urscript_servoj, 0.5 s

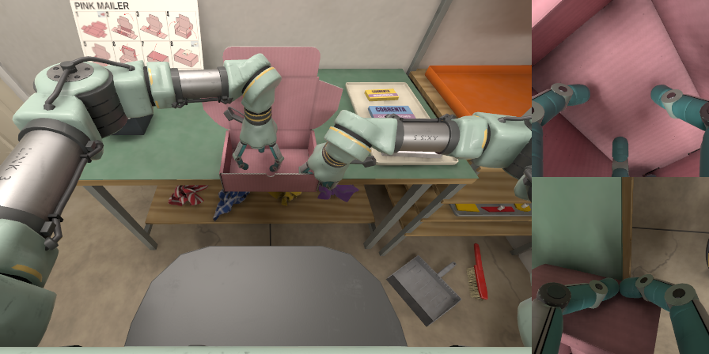R joints 82 39 -94 121 -151 96 87, 494 -137 25, 36 5 -93, -81 51 -29, 7, tips 0 -11 143, 8 3 142, -13 7 144. L joints 90 13 -97 84 -121 98 37, 533 16 43, 3 0 -100, 100 -9 3, 67, tips 0 42 147, 36 -20 147, -36 -21 147. Torso joints 257. Base. Head 0 52. Camera 103 0 525, 61 0 -79, 0 -100 0
servoj([1.4271, 0.6728, -1.6476, 2.1138, -2.6318, 1.6735, 1.5154]) # right
rq_move(243) # right
set_thumb([0.000, -0.011, 0.143]) # right
set_index([0.008, 0.003, 0.142]) # right
set_middle([-0.013, 0.007, 0.144]) # right
servoj([1.5688, 0.2250, -1.6983, 1.4726, -2.1202, 1.7140, 0.6385]) # left
rq_move(135) # left
set_thumb([0.000, 0.042, 0.147]) # left
set_index([0.036, -0.020, 0.147]) # left
set_middle([-0.036, -0.021, 0.147]) # left
set_torso([0.257])
set_base([0.000, 0.000, 0.0000])
set_head([0.0000, 0.9076])

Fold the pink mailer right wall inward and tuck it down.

servoj([1.4225, 0.6765, -1.6484, 2.1127, -2.6337, 1.6689, 1.5145]) # right
rq_move(255) # right
set_thumb([0.000, -0.012, 0.144]) # right
set_index([0.008, 0.005, 0.143]) # right
set_middle([-0.008, 0.004, 0.142]) # right
servoj([1.6922, 0.2323, -1.7213, 1.8080, -2.4073, 1.4357, 0.4640]) # left
rq_move(154) # left
set_thumb([0.000, 0.037, 0.146]) # left
set_index([0.031, -0.018, 0.146]) # left
set_middle([-0.031, -0.018, 0.146]) # left
set_base([0.000, 0.000, -0.0007])
